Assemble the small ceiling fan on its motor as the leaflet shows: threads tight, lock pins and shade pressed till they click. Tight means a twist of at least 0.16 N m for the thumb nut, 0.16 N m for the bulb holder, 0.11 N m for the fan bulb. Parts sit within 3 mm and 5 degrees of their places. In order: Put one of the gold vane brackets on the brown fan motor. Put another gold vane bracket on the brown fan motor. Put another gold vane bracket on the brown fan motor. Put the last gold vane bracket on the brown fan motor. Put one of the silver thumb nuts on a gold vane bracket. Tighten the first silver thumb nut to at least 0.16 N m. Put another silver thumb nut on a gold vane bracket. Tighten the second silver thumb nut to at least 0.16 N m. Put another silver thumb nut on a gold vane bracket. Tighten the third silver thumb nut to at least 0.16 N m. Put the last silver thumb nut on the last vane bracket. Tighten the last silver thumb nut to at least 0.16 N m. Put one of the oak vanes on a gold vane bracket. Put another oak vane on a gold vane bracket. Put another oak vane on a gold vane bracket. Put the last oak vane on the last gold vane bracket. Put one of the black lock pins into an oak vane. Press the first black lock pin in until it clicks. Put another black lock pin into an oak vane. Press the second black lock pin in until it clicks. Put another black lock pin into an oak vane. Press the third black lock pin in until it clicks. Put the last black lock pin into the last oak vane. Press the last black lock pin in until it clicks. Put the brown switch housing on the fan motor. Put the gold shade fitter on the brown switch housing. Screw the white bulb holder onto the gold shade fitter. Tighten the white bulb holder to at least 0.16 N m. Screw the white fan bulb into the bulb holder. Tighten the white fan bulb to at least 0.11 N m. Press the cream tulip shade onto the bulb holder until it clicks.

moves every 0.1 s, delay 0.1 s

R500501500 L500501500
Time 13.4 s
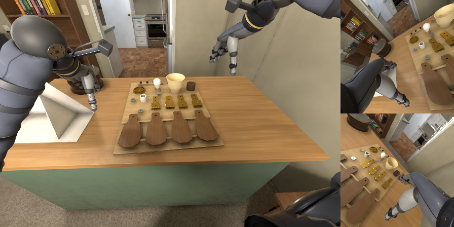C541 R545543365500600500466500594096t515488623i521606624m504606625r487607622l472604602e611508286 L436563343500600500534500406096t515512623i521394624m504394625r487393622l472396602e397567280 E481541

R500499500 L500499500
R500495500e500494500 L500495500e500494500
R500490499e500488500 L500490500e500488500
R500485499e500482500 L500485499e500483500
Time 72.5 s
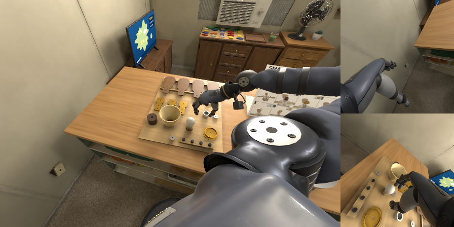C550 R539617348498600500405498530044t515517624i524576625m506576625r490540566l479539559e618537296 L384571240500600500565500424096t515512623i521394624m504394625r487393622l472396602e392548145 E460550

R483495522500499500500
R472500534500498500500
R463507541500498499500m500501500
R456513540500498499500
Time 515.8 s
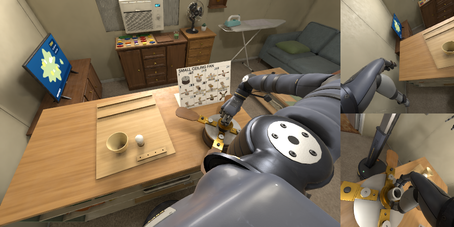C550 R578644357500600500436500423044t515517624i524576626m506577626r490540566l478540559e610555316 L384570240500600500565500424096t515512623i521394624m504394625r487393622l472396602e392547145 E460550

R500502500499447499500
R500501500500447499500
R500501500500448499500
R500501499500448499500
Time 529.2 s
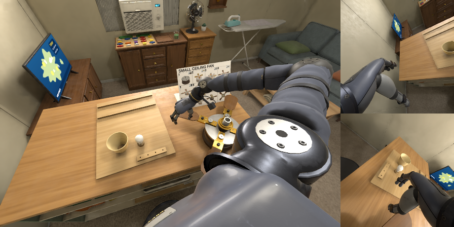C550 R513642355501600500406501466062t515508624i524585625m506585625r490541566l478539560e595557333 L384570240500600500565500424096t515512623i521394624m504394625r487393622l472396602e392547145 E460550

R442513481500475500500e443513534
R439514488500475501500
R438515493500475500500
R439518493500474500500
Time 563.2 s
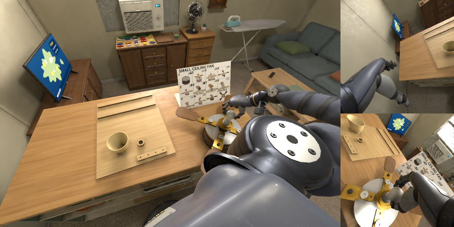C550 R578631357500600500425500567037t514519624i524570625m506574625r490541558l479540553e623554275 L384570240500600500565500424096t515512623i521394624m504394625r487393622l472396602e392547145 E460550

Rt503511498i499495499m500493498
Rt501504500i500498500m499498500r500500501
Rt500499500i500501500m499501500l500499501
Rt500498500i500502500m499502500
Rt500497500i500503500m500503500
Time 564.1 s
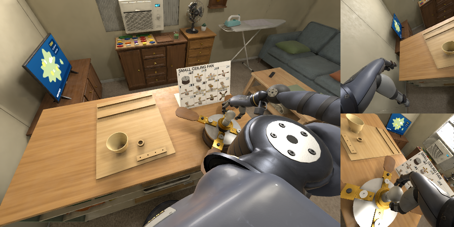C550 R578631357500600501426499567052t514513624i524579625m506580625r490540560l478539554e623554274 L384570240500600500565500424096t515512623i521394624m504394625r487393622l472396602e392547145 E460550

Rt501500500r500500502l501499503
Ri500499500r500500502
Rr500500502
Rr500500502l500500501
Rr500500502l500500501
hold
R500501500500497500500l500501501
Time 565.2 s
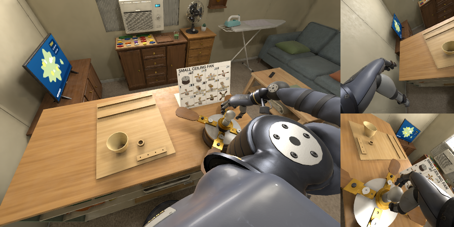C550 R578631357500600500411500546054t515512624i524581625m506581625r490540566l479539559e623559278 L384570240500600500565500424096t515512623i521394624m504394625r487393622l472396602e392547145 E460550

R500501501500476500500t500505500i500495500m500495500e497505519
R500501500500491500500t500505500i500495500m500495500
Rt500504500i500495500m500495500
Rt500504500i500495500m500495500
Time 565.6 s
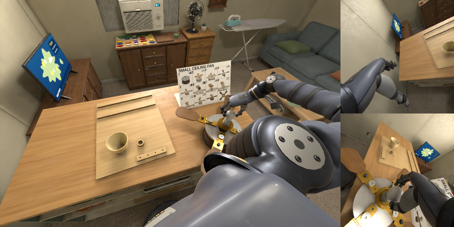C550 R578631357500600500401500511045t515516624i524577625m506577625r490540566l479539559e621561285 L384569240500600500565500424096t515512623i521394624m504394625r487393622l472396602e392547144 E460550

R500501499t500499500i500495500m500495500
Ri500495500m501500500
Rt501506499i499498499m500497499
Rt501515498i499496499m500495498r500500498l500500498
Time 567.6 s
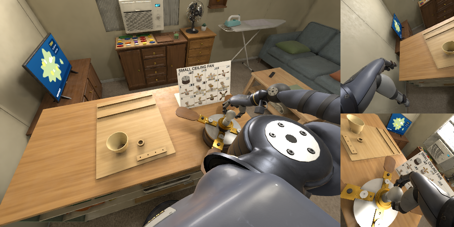C550 R578631357500600500425500567042t509518624i525573625m506575626r491541558l478541553e623553275 L384569240500600500565500424096t515512623i521394624m504394625r487393622l472396602e392547145 E460550

Rt503495500i499508500m500507499r500500502l500500502
Rt504496500i499506500m500505499l500500503
Rt504498500r499500504l501498505
Rm500499500r499500504
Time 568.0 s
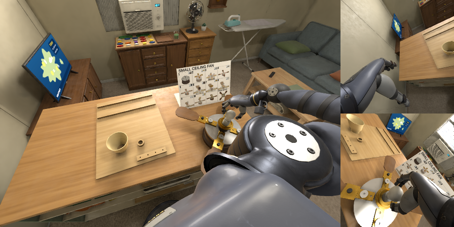C550 R578631357500600500426500567053t512513624i524580625m506582625r491541559l478541554e623553275 L384569240500600500565500424096t515512623i521394624m504394625r487393622l472396602e392547145 E460550

R500499500t502500500m500499500r500500504e500502497
R500486500r500500502l500500502e501498494
R500473500r500500502e499492492
R500466500r500500502e500492490
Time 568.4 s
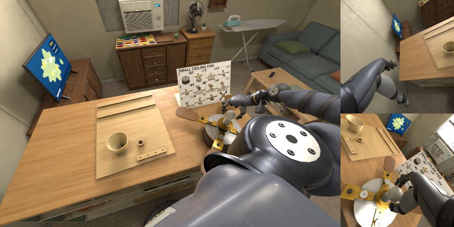C550 R578629357500600500426500567054t515512624i524581625m506581625r490541564l479539558e623553274 L384570240500600500565500424096t515512623i521394624m504394625r487393622l472396602e392547145 E460550

R499468500
R499481500
R500494500
hold
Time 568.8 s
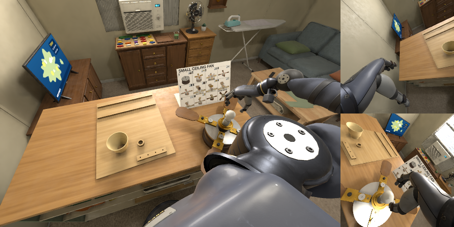C550 R578616357500600500426500567054t515512624i524581625m506581625r490540566l479539559e623550271 L384570240500600500565500424096t515512623i521394624m504394625r487393622l472396602e392547145 E460550

hold
hold
hold
Rt500498501i500503500m500501500
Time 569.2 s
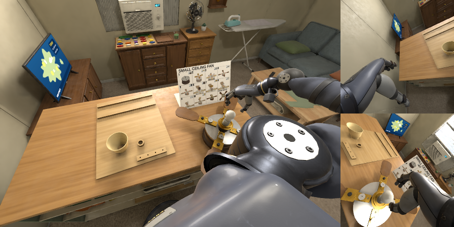C550 R578616357500600500426500567054t515512624i524581625m506581625r490540566l479539559e623550271 L384570240500600500565500424096t515512623i521394624m504394625r487393622l472396602e392547145 E460550

Rt500487501i500516498m500509500r500499505l500499501
Rt500470496i499528494m499522497r498509529l501498514
Rt498462488i498536487m498538489r496543547l497519540
Rt499467484i497531485m498536486r496578536l492562539
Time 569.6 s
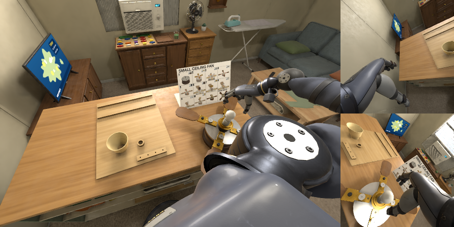C550 R578616357500600500426500567093t515491623i523603622m506597624r489542585l479537569e623550271 L384570240500600500565500424096t515512623i521394624m504394625r487393622l472396602e392547145 E460550

Rt500480486i498521488r497579509l488584509
Rt501491491i499510493m499513492r502544494l494563487
Rr502516493l499526483
Rr501507495l501508491
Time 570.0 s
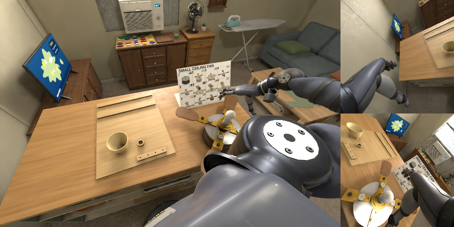C550 R578616357500600500426500567096t514464607i521629608m504629610r487624609l469619590e623550271 L384570240500600500565500424096t515512623i521394624m504394625r487393622l472396602e392547145 E460550

R494501504500497500500t501504504i500495504m500495504r500499502l502499501
R483501512500492500500
R468505518500486500500t500504504i500495504m500494504
R453511520500482500500t500504504i500496504m500497503r500498502e495509549
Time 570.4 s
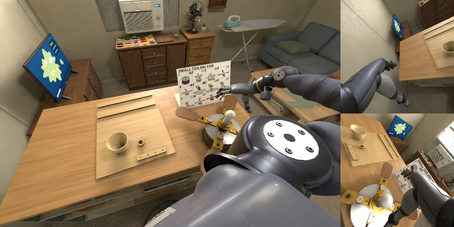C550 R573616361500600500420500561096t515467610i521625611m504625612r488625610l471620589e623550276 L384570240500600500565500424096t515512623i521394624m504394625r487393622l472396602e392547145 E460550

R443515518500481500500t500502501i500499500m500499500e491508553
R440516513500481500500t500500501i500499501m500499501e486504555
R439516507500482500500t500501500i500499501e482502553
R439515503500484500500t500505503i500496503m500497501e477503549
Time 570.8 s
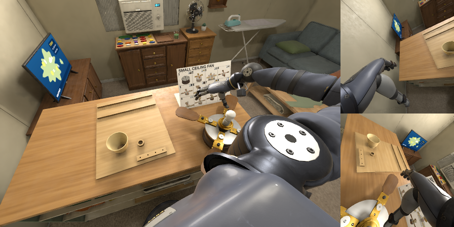C550 R548621367500600499407500535096t515470612i521623612m504623614r488623611l471619590e619552297 L384569240500600500565500424096t515512623i521394624m504394625r487393622l472396602e392547145 E460550

R439514500501484500500t500501500i501500500m501500500
R439514497501484501500t500503502i500498501m500499501
R439516492500485501500t500498499i500502499m500501500
R439516488500485500500t500501501i500498501
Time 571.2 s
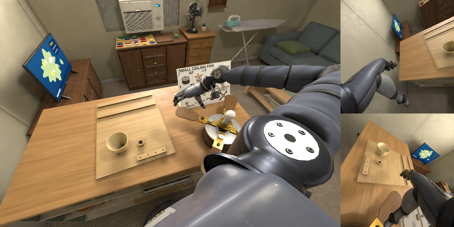C550 R522628366500600499401500512096t515473614i521621614m504622615r488623611l471619590e607553320 L384570240500600500565500424096t515512623i521394624m504394625r487393622l472396602e392547145 E460550

R440515484500485500500t500498499i500501499
R442515480500485501500
R444515476501485501500e458504532
R446516471501485501500i500501500e455503529
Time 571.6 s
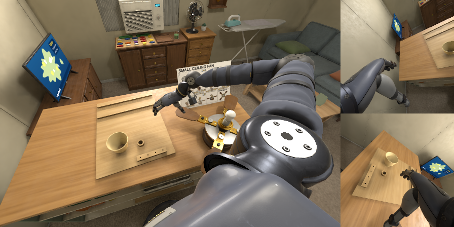C550 R496634359500600499401500489096t515471613i521622613m504623615r488623611l471619590e590556337 L384570240500600500565500424096t515512623i521394624m504394625r487393622l472396602e392547145 E460550

R448516468500484500500
R451518465500483500500
R450519469500482501500
R447520477500482501500
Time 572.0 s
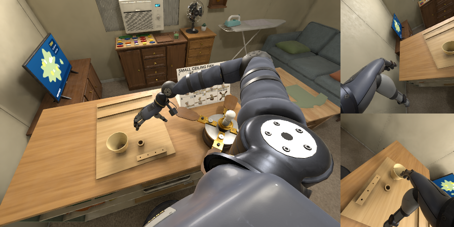C550 R474641345501600500406500465096t515471613i521622613m504623615r488623611l471619590e569559348 L384570240500600500565500424096t515512623i521394624m504394625r487393622l472396602e392547145 E460550

R443520485500482500500
R441521489500482500500 L500501500
R441522491500482501500
R442523492500482501500
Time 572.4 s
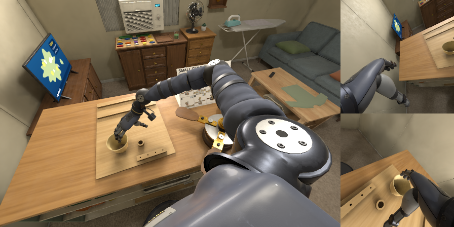C550 R449650338501600499420500440096t515471613i521622613m504623615r488623611l471619590e541568352 L384570240500600500565500424096t515512623i521394624m504394625r487393622l472396602e392547145 E460550

R450522493501485501500
R462521494501489501500
R478515497501493500500
R492508499
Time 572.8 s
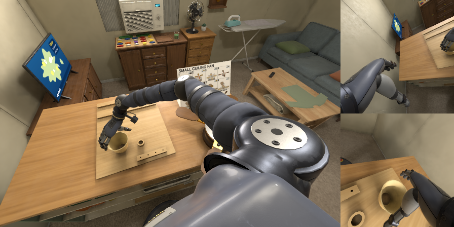C550 R430659335501600499434500425096t515471613i521622613m504623615r488623611l471619590e516579345 L384570240500600500565500424096t515512623i521394624m504394625r487393622l472396602e392547145 E460550

hold
hold
R501500501500500501500
hold
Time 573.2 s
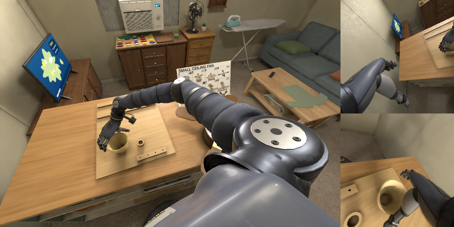C550 R428660335501600500435500424096t515471613i521622613m504623615r488623611l471619590e512581343 L384570240500600500565500424096t515512623i521394624m504394625r487393622l472396602e392547145 E460550

hold
hold
hold
hold
hold
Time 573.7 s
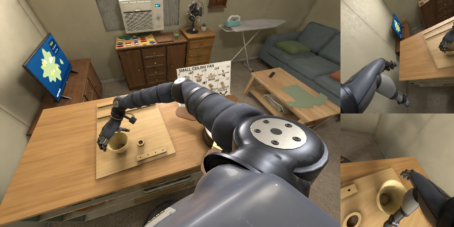C550 R428660335500600500435500424096t515471613i521622613m504623615r488623611l471619590e512581344 L384570240500600500565500424096t515512623i521394624m504394625r487393622l472396602e392547145 E460550

R500501501
hold
R500501501
hold
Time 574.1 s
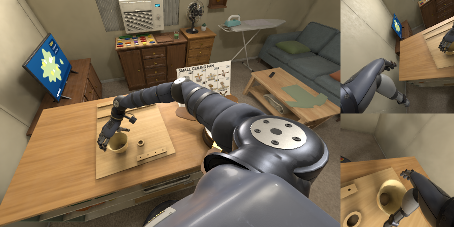C550 R428660335500600500435500424096t515471613i521622613m504623615r488623611l471619590e512581343 L384570240500600500565500424096t515512623i521394624m504394625r487393622l472396602e392547145 E460550

R500501500
R500502500
R499509500
R498516500
R499519500
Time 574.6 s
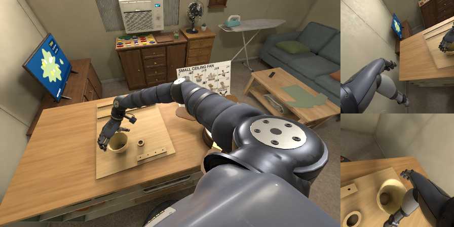C550 R428661336500600500435500424096t515471613i521622613m504623615r488623611l471619590e511582343 L384570240500600500565500424096t515512623i521394624m504394625r487393622l472396602e392547145 E460550

R499517500
R500511501
hold
R500501500
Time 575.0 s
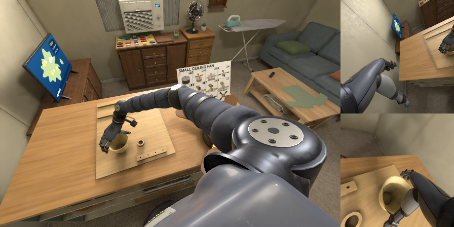C550 R428668336500600499435500424096t515471613i521622613m504623615r488623611l471619590e509586340 L384570240500600500565500424096t515512623i521394624m504394625r487393622l472396602e392547145 E460550

Rt500504502i500495503m500496503r500495503l501496504
Rt500505503i500494504m500495504r500494504
Rr500495504l500495504
Ri500496503m500495504r500496503l500495504
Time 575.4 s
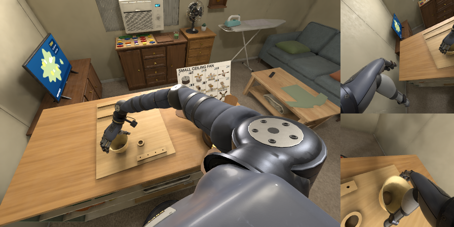C550 R428668336500600500435500424096t515475615i521618617m504619618r488619614l472616594e509586340 L384570240500600500565500424096t515512623i521394624m504394625r487393622l472396602e392547145 E460550

Rt500501501i500496503m500495503r500495503l500495504
Rt500502501i500496503m500495503r500494503l500496503
Rt500503502i500495503m500495503r500495503l500495504
Rt500504502i500494503m500495503r500496503l500495504
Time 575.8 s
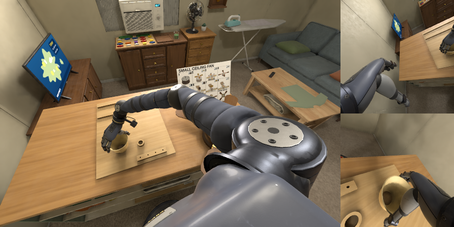C550 R428668336500600500435500424096t515478617i521613620m504613621r488613618l472610598e509586340 L384570240500600500565500424096t515512623i521394624m504394625r487393622l472396602e392547145 E460550

Rt500504502i500499500m500495502r500496503l500495503
Rt500504502m500495502r500495502l500494503
Rt500498499m500495501r500494501
Ri500501500m500496501r500494500l500500501
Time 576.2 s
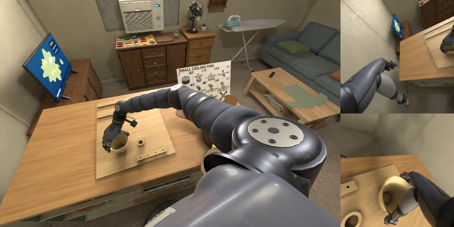C550 R428668336500600500435500424096t515481620i521612620m504607625r488607621l472603603e509586340 L384570240500600500565500424096t515512623i521394624m504394625r487393622l472396602e392547145 E460550

Rm500495500r500494500
Rm500494500r500494500
Rm500494501r500494500l500499501
Ri500500499m500494500r500494500
Rt500506502i500496501m500499500r500502500l500497502
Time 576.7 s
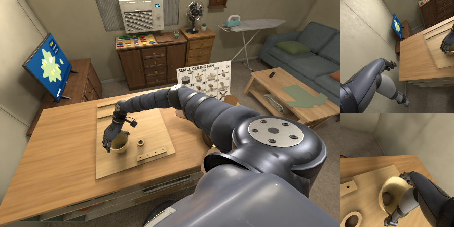C550 R428668336500600500435500424096t515478618i521613621m504600625r488598621l472603603e509586340 L384570240500600500565500424096t515512623i521394624m504394625r487393622l472396602e392547145 E460550

Rt500511504i500494502m500499500r500504500
Rt500516505i500492503m500497500
Rt499512504m500493501r500501500
Rt498508502i500493503m500491501r500497501
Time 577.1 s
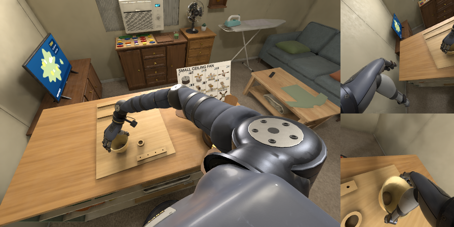C550 R428668336500600500435500424096t516484620i521610621m504602625r488601621l472600605e509586340 L384570240500600500565500424096t515512623i521394624m504394625r487393622l472396602e392547145 E460550

hold
R500502500500500500500
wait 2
R505487501500501500500
R513472502500503500500
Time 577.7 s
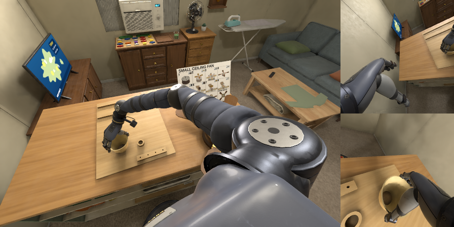C550 R428668336500600500435500424096t516485621i521611621m504602625r488601621l472600605e509585340 L384570240500600500565500424096t515512623i521394624m504394625r487393622l472396602e392547145 E460550

R527463505500507501500t497506501i499491503r500496501
R542463506499510501500
R551464506499511500500
R553467506499512500500
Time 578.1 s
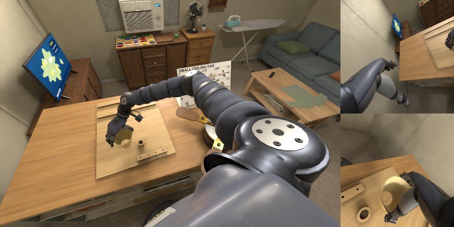C550 R439654337500600500428500431096t516484620i521610622m504602625r487600622l472600605e526575349 L384570240500600500565500424096t515512623i521394624m504394625r487393622l472396602e392547145 E460550

R554471507500512500500
R554473507500513499500t496506501m501491501
R554474508499513499500
R554475510499513500500e560478486
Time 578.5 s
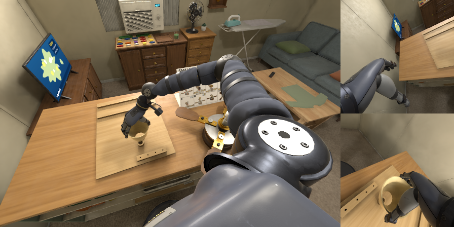C550 R462640340500600501416500445096t515484620i521610622m504602625r487600622l472600605e554563352 L384570240500600500565500424096t515512623i521394624m504394625r487393622l472396602e392547145 E460550

R553475518499513500500e557482481
R551476525499512499500
R550478528500512499500
R550479526500512499500
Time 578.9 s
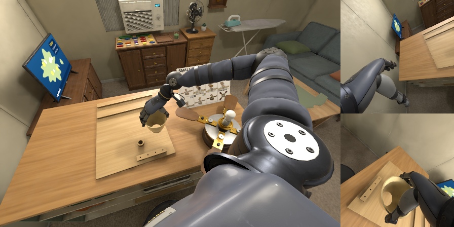C550 R485628348500600500407500463096t514484620i521609622m504601625r487600622l472600605e579555344 L384569240500600500565500424096t515512623i521394624m504394625r487393622l472396602e392547145 E460550

R553480523500512499500
R555481518500512499500
R557481514500512500500
R558481511500511500500
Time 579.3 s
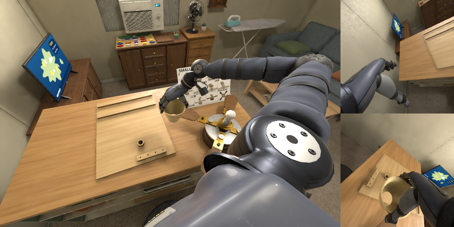C550 R508619358500600500402500480096t514484620i521609622m504601625r487600622l472600605e599553330 L384569240500600500565500424096t515512623i521394624m504394625r487393622l472396602e392547145 E460550

R558481506499511499500
R557482503499512499500e528503454
R557482499500513499500e524506453
R558482495500513499500
